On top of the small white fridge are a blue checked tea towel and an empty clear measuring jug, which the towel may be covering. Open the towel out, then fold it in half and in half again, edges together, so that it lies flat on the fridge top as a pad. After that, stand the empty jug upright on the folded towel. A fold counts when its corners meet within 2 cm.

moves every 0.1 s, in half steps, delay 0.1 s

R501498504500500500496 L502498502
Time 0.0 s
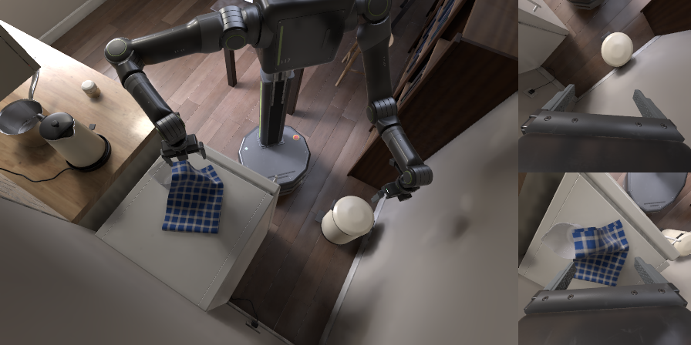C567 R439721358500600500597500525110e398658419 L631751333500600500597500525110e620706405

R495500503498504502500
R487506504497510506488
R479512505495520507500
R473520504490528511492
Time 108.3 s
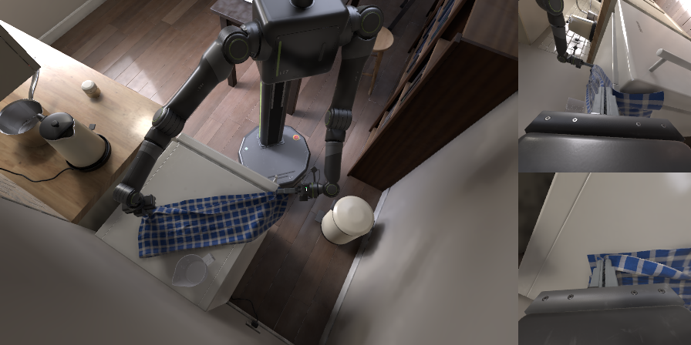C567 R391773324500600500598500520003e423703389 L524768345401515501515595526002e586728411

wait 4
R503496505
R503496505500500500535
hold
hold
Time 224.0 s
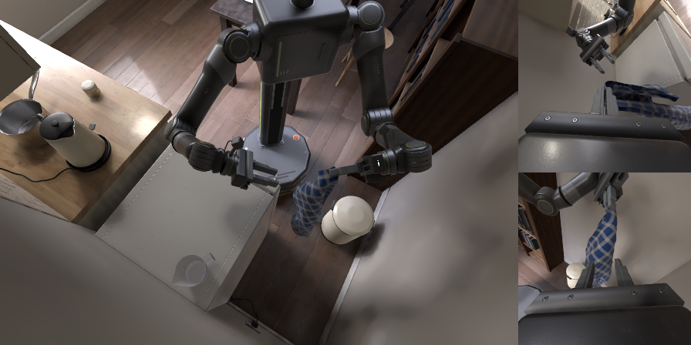C567 R516680324592537487501466406040e434704379 L552667323405530492524589538003e608696386

R471492502507502483500 L495450493533488509500
R476494500507500481500 L493450493533488509500
R478496499509500481500 L491452495535490509500
R480496497509500481500 L491452495535490509500
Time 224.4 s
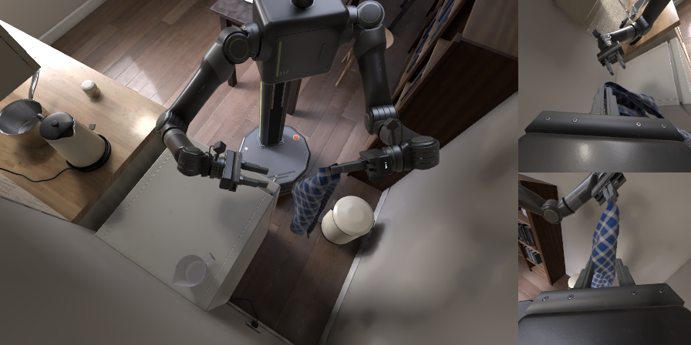C567 R509679324596524488495472404040e427703385 L550656320404526491514577562003e608689383

R484496498509498479500 L489450494535490507500
R486498498509498479503 L488450496535492507500
R486498496509498479500 L486452496535492509500
R487498494509498479500 L486452496535492509500
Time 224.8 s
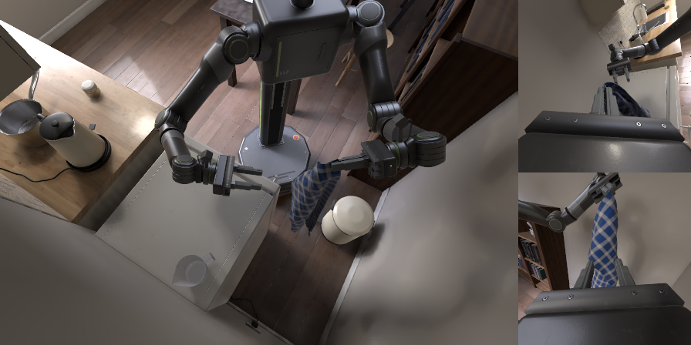C567 R505678322599507491492481402040e425705389 L546644318403522491504555584003e606678380

R489498494509496479500 L486452496535492509500
R488498496509496479500 L488452496533492509500
R486498496509498479500 L488452496535492507500
R486498496509498479500 L486452496535492507500
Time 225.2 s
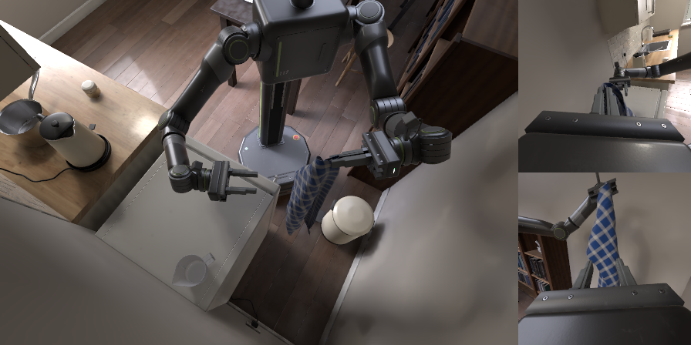C567 R501678320599491493492490401043e427708390 L543634316402518490496530595003e604670378

R487498494509498479500 L486452496535492509500
R487498494509498481500 L488454496533494509500
R488498496509498483500 L490458496529494507500
R492498499506498487500 L492468499521494505500
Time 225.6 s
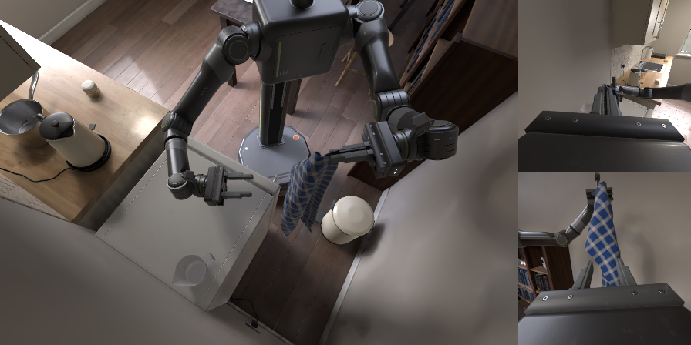C567 R498678318597477494493498400043e429711391 L540624314402515490490505599003e602661377

R498496502503500492500 L497484504512496504500
R502496502
L503498505
hold
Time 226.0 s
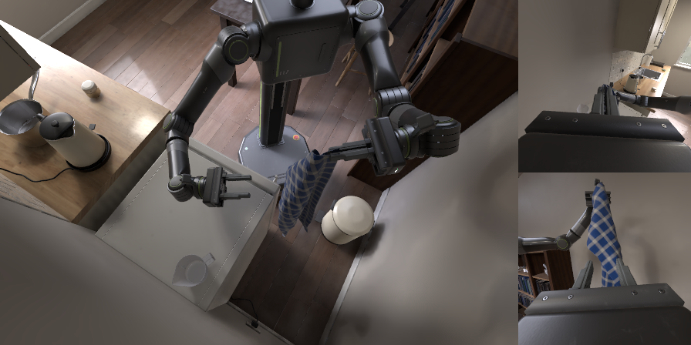C567 R497678317596474493493500400043e429712391 L539622313402514489489499599003e602660377

hold
hold
hold
R503496505 L503500507
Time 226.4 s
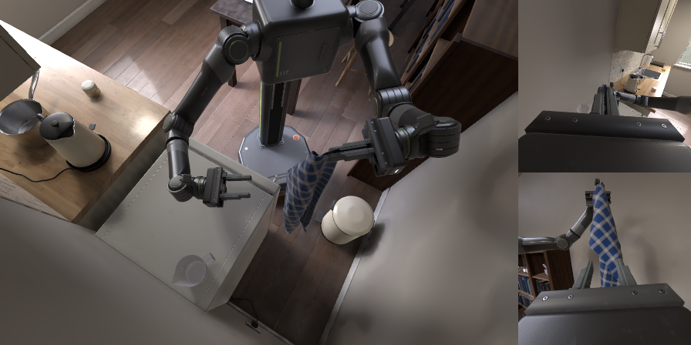C567 R497678317596474493493500400043e429712391 L539622313402514489489500599003e602660377

R505496505 L503500509
hold
hold
L501498504
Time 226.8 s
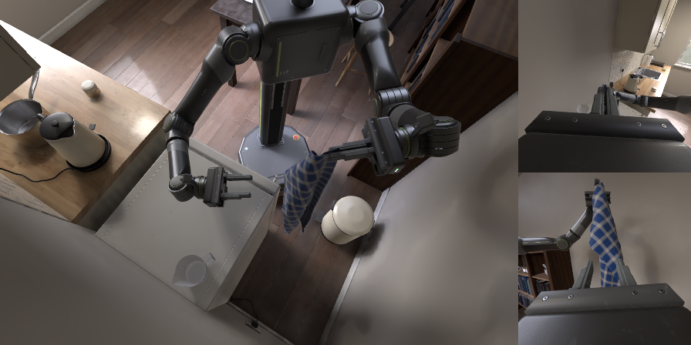C567 R498678317596474493493500400043e430712391 L539622314402514489489500599003e602660377

hold
R501498504
hold
hold
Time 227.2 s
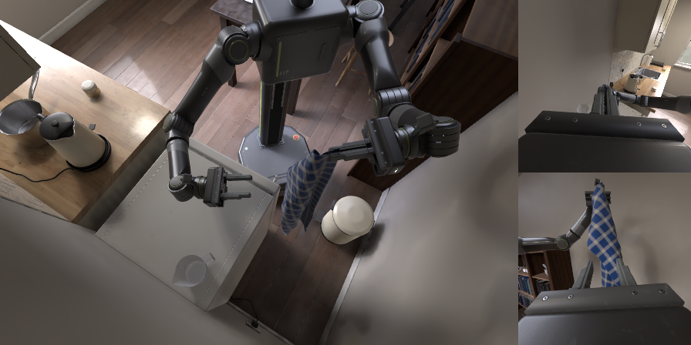C567 R498678317596474493493500400043e430712391 L539622314402514489489500599003e602660377

hold
hold
hold
hold
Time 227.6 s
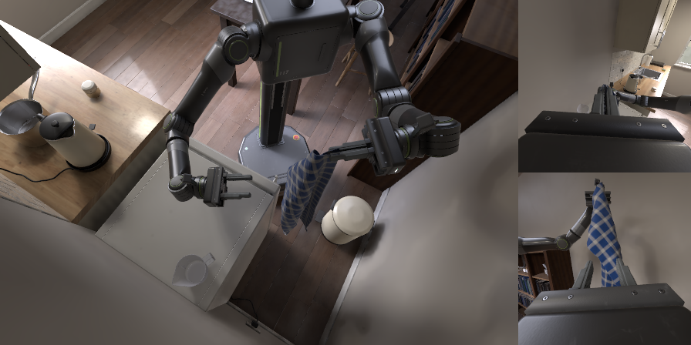C567 R498678317596474493493500400043e429712391 L539622314402514489489500599003e602660377

hold
hold
hold
hold
